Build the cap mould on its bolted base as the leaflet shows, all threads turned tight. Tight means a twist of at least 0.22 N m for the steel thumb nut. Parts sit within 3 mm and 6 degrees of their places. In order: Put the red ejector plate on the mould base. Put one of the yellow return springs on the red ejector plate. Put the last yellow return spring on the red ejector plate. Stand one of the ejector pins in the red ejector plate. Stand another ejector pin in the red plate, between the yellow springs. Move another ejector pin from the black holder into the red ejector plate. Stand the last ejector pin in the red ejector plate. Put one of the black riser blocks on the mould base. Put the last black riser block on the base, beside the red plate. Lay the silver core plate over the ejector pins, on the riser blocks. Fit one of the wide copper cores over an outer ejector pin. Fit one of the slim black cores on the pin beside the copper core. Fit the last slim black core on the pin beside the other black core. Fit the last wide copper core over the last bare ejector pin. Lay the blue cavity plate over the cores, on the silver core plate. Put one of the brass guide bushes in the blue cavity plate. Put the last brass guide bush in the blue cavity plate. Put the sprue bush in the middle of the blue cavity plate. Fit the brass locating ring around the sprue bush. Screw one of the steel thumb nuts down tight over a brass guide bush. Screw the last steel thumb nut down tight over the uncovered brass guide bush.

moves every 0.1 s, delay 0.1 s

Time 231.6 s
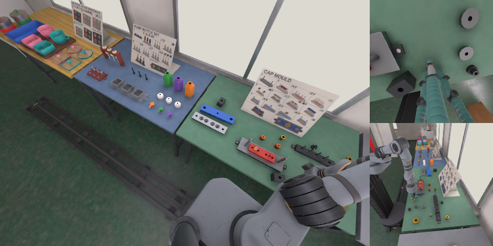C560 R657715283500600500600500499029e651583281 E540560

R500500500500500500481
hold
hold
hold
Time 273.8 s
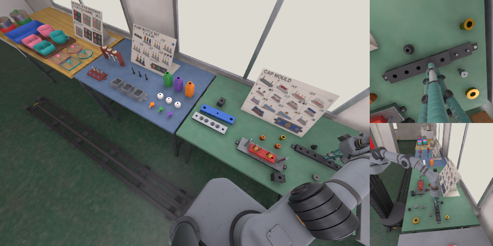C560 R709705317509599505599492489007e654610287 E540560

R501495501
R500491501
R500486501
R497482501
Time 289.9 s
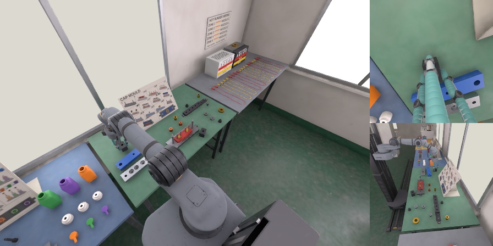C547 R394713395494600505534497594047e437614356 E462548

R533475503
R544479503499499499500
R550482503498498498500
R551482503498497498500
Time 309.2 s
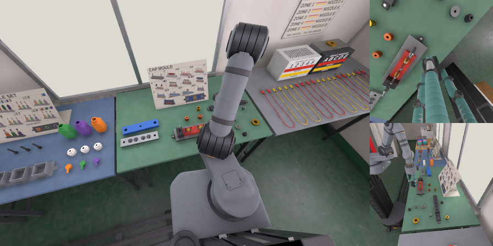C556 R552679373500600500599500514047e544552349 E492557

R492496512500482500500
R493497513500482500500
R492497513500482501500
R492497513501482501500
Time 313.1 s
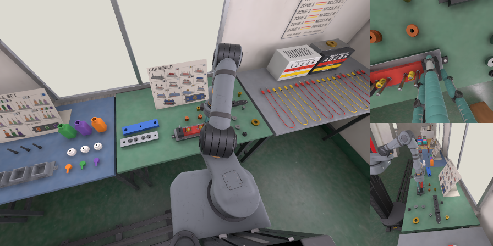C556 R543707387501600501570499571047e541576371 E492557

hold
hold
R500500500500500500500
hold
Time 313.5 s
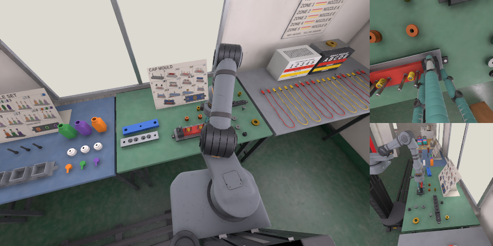C556 R543707387501600501570499571047e541576371 E492557

hold
hold
R500499500
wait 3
R500499500500500500510
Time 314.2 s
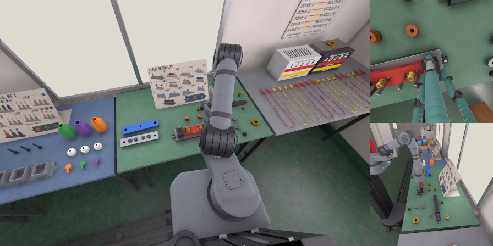C556 R543707387501600501570499571047e541576371 E492557

R500501500500500500509
hold
hold
hold
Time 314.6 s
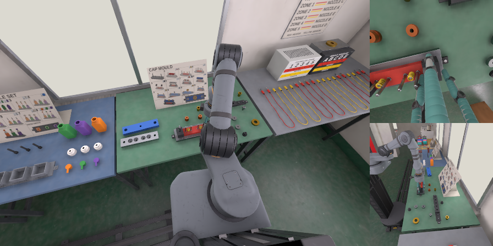C556 R543707387501600501570499571056e541577371 E492557

R500498500
R500494499
R500485499
R500476500
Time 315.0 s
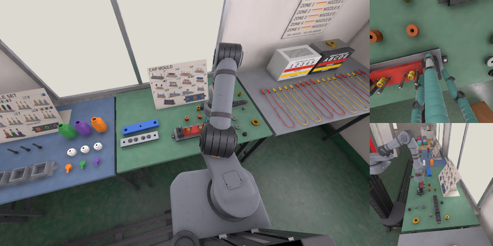C556 R543705387501600501570499571056e541575371 E492557

R497466500
R493458498
R483458496
R470465493
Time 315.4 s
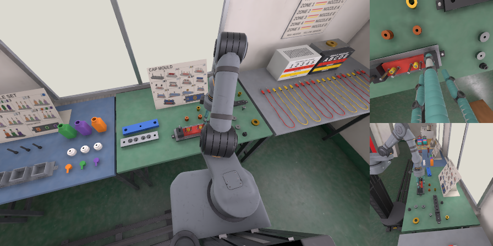C556 R541689386501600501570499571056e539563363 E492557

R458478491
R451490490499500499500
R449498488
R449501488
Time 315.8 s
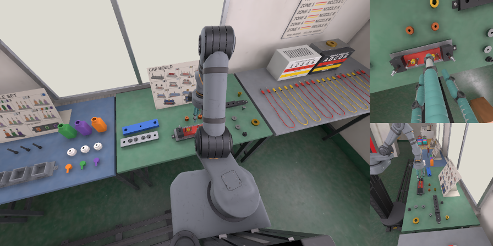C556 R523681382501600501570499571056e526555354 E492557

R449502489
R449501489
R449501489
R450501488
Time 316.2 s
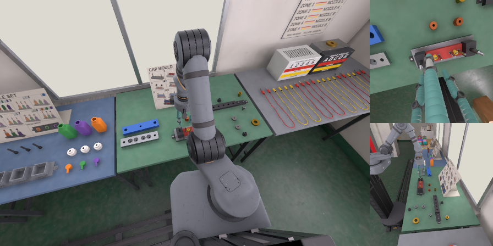C556 R500681377502600500570498571056e509556350 E492557

R450502489
R450502489
R449501489
R449501489
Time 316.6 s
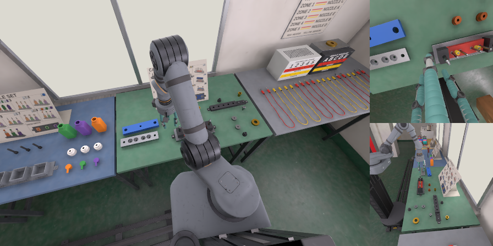C556 R478682371502600500570499571056e494558345 E492557

R449501489
R450501489
R450502489
R450503489
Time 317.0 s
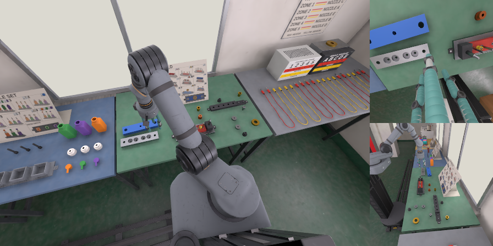C556 R456683366502600500570499571056e479562339 E492557

R451508489500500502500
R454517490
R464528493
R477537496
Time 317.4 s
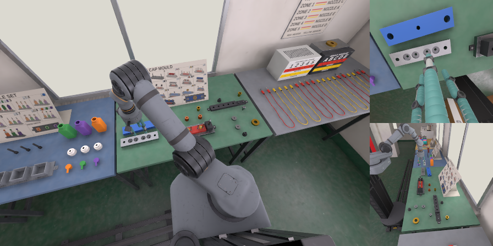C556 R435688361501600500570500571056e466570334 E492557

R488537498
R496530500
R500522501
R501515501
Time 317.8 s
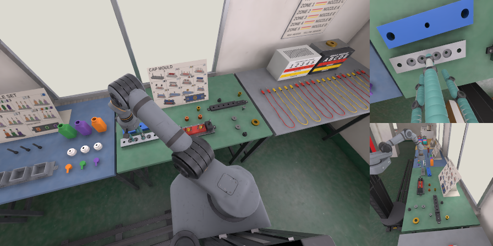C556 R430703360501600500570500571056e459583335 E492557

R500508501
R500503500
hold
hold
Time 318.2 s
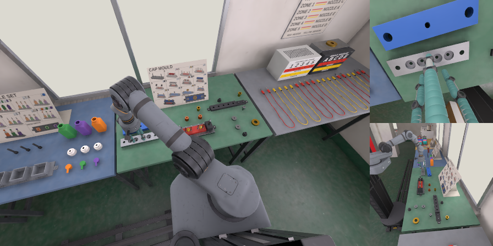C556 R430706360500600500570500571056e459586336 E492557

R500500500500500500540
R500502500500500500540
R500504500500499500540
R500504500500500500540
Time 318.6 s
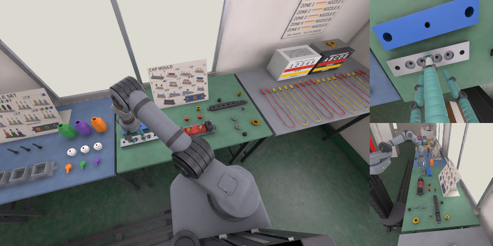C556 R430706360500600500570500571065e458586336 E492557

R500504500500500500533
R499504500
R499505500
R500505500
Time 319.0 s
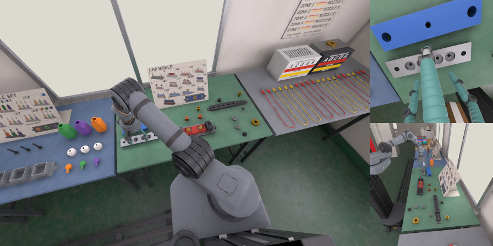C556 R430708360500600500570500572100e458588337 E492557

R500504500
R500505500
R500507499
R500511499
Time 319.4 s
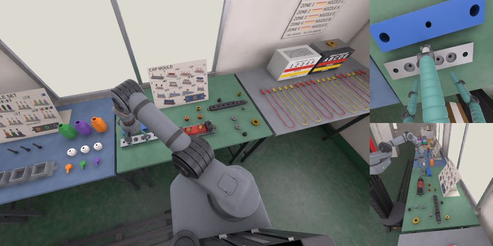C556 R430711360500600500570500571102e458589337 E492557

R499513500
R500513500
R500509501
R500505500
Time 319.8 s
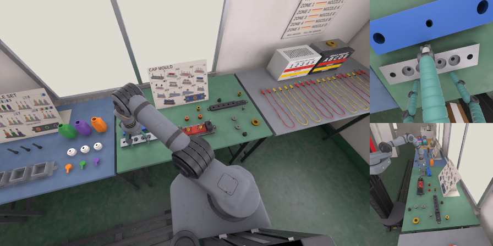C556 R430716359500600500570500571102e457594338 E492557

hold
hold
R500500500500500500468
hold
hold
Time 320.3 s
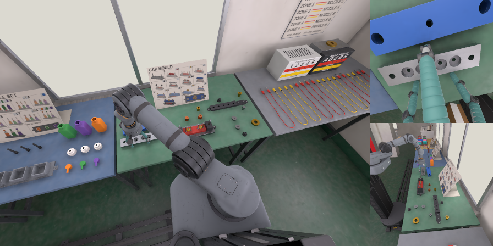C556 R430717359500600500570500571102e456595338 E492557

hold
hold
hold
hold
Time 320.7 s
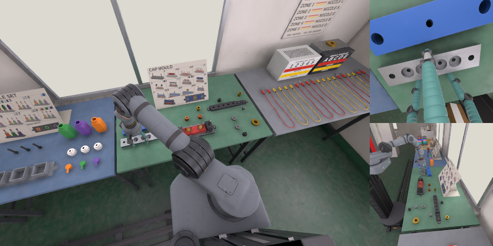C556 R430717359500600500570500571082e457595338 E492557

hold
hold
hold
R500498500
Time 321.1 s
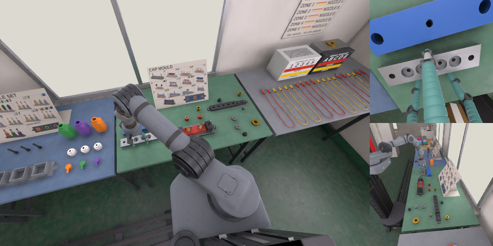C556 R430717359500600500570500571082e456595338 E492557

R500495500
R500488500
R500476500
R500466500
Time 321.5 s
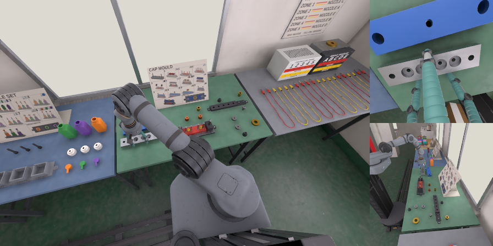C556 R430715359500600500570500572081e457593337 E492557

R501455500
R504449501
R513450502
R524456504
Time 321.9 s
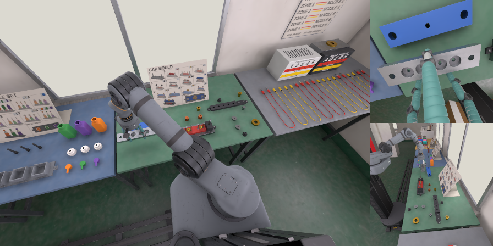C556 R431697360500600500570500572081e461579335 E492557

R536469506
R545481508e527476503
R550490508
R550494507
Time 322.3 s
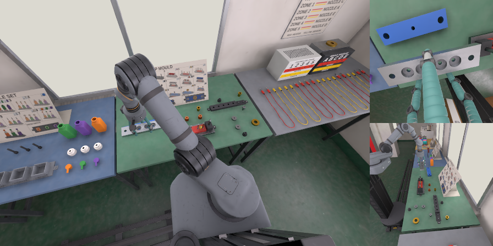C556 R445683362499600500570500572081e472564335 E492557

R552496508
R552496509
R551496509
R550496508
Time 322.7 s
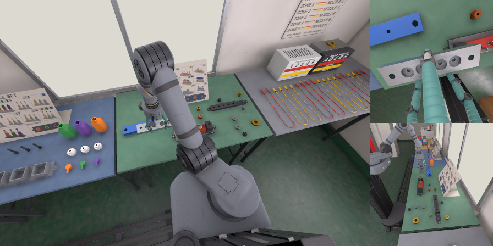C556 R467682366499600500570500572081e486558340 E492557

R550496508
R551496508
R551497508
R551496508
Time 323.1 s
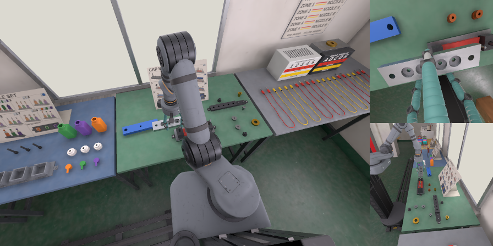C556 R490681371500600500570500572081e501555345 E492557

R550496508
R547497507
R540499506
R530502505
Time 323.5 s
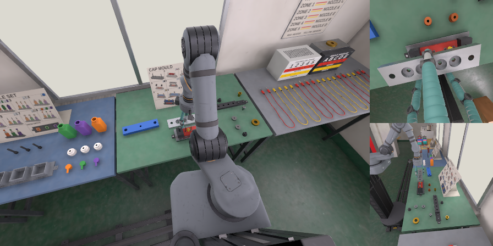C556 R511680375500600500570500572081e516553349 E492557

R517506503
R506507501
R501504500
hold
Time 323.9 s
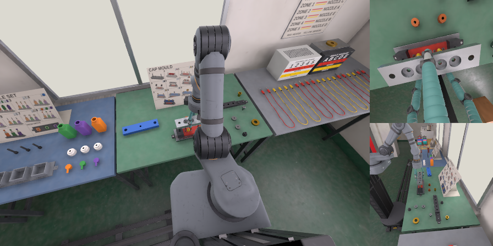C556 R520683376500600500570500571081e522555353 E492557

hold
hold
R500499500
R499501500
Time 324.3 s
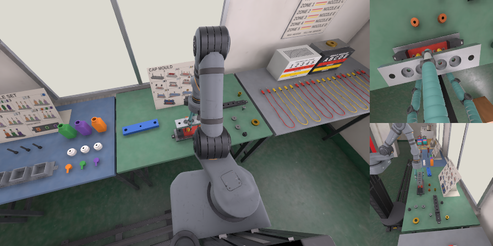C556 R520683376500600500570500572081e522555354 E492557

R499503500
R499503499
R500503499
R500503499
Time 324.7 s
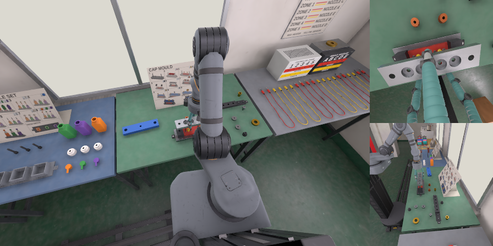C556 R520685376500600500570500571081e522556355 E492557

R500504500
R500504500
R500503500
R500503500
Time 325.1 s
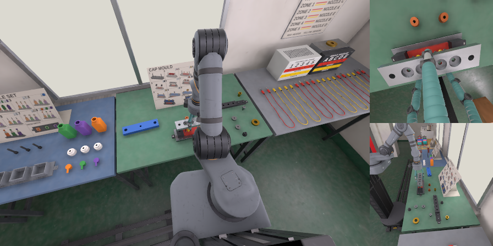C556 R520688376500600500570500571081e522558356 E492557

R500503499
R500503499
R500504500
R500504500
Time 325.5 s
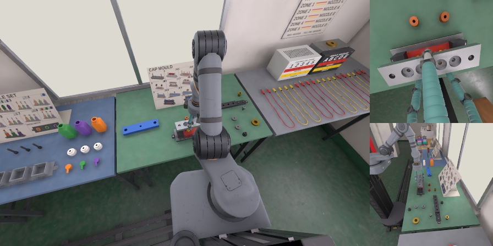C556 R520690376500600500570500571081e521560358 E492557

R500503500
R500503499
R500503499
R500503500
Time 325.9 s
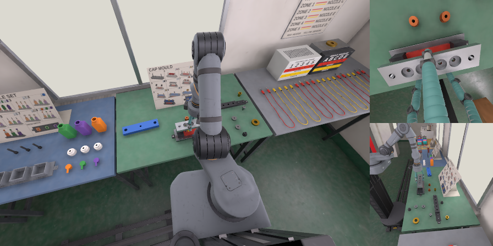C556 R520692376500600500570500571081e521562360 E492557

R500503500
R500504500501500500500
R500504500
R500503499
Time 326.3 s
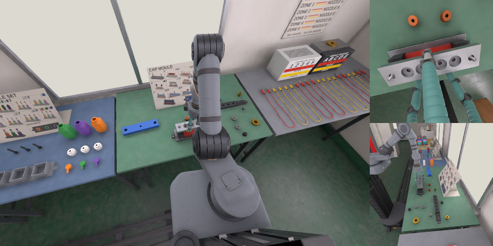C556 R520695376500600500570500571081e521564361 E492557

R500503500
R500503500
R500503500
R500503500
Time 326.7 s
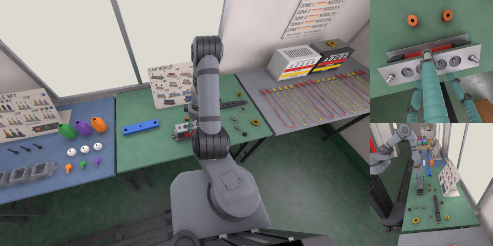C556 R520697376500600500570499571081e521566363 E492557

R500504499
R500504500
R500503500
R500503499
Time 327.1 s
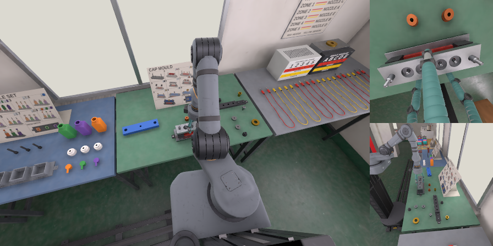C556 R520700376500600500570499571081e521568364 E492557

R500503499
R500502500
hold
hold
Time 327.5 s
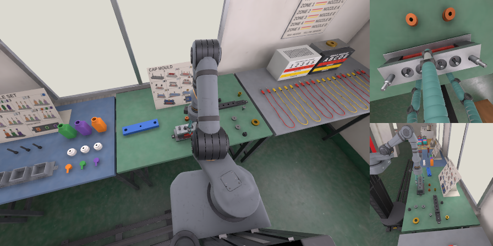C556 R520702376500600500570500571081e521570365 E492557

hold
R500500500500500500515
hold
hold
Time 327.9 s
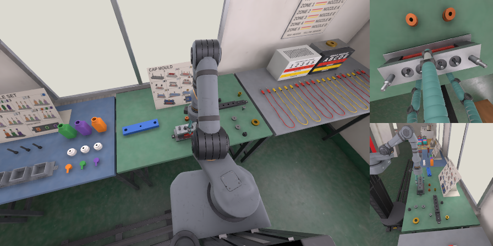C556 R520702376500600500570500571082e521570365 E492557

hold
hold
hold
R500499500
R500496500
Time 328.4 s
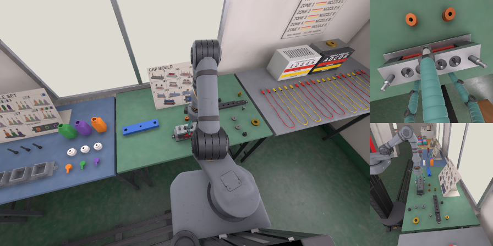C556 R520702376500600500570500571097e521570365 E492557

R500491500
R499483501
R497478505
R491480520
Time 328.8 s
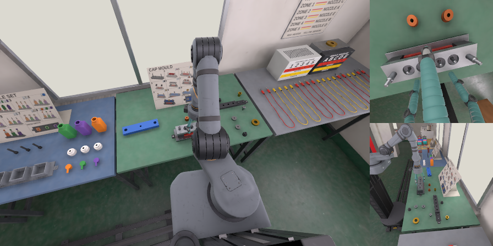C556 R520697376500600500570499571097e521566363 E492557

R484487535
R480495545
R479502547
R481513541
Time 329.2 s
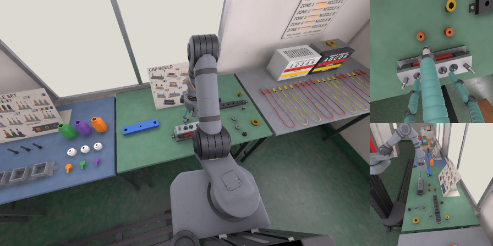C556 R514691390501600500570500571096e518565362 E492557

R485522533
R491526521501500501500
R496524510
R499519504
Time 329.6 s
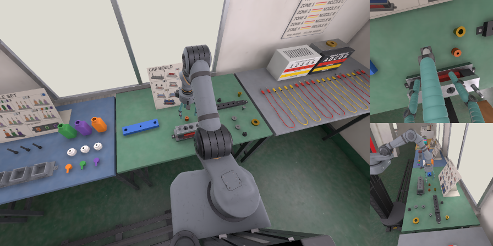C556 R507699404501600499570500571097e514578370 E492557

R500513501
R500506501
R500502500
hold
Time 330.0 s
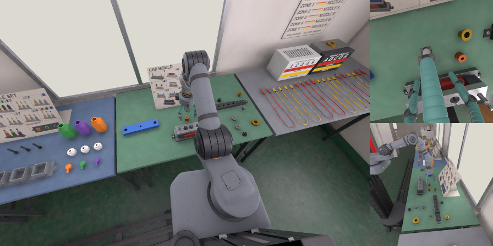C556 R506705405500600500570500571097e514583372 E492557

hold
R500505500500500500460
R500511500500500500460
R500515500500500500460
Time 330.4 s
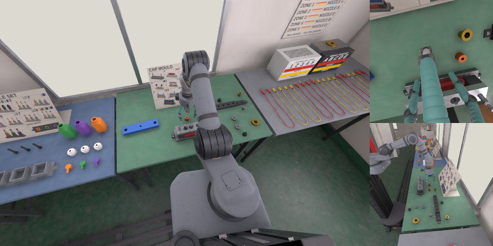C556 R506706405500600500570500571096e513584372 E492557

R500516500500500500460
R500514500500500500460
R500510500500500500463
hold
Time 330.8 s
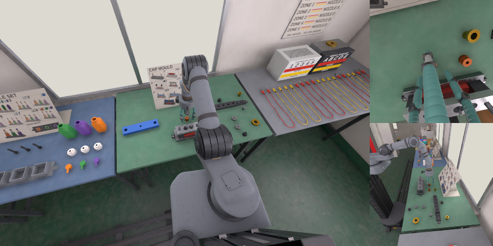C556 R506712405500600500570500571068e513589374 E492557

R500501500
hold
hold
R500500500500500500480
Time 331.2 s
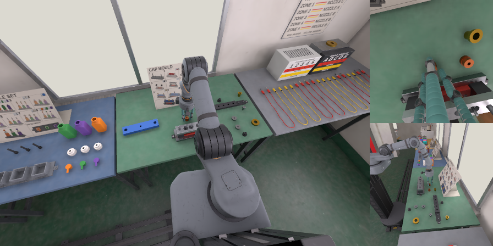C556 R506714405500600500570500571040e513590374 E492557

hold
hold
hold
hold
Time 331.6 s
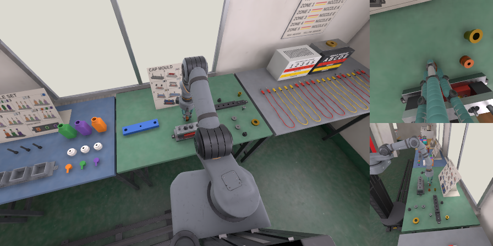C556 R506714405500600500570500571024e513590374 E492557

hold
R500500500500500500493
R500499500500500500504
hold
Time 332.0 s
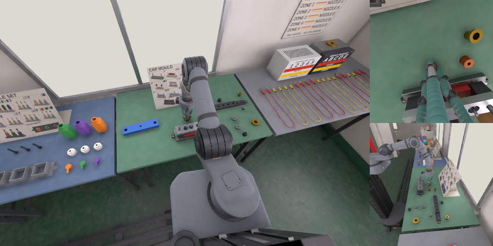C556 R506714405500600500570500571024e513590374 E492557

R500495500
R500490500
R500482498
R500474495
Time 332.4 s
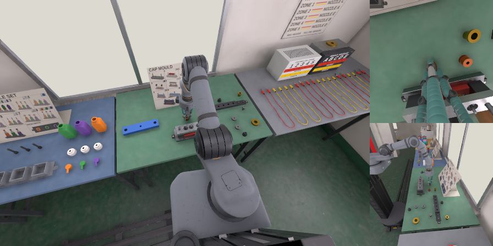C556 R506712405500600500570500571024e513588373 E492557

R499465488
R499462480
R498465471
R497471463
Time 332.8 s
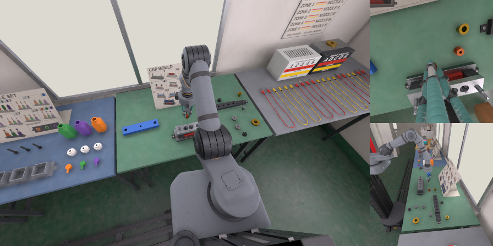C556 R506698400500600501570500571024e513574368 E492557

R497478459
R497484458
R497490464
R498495473
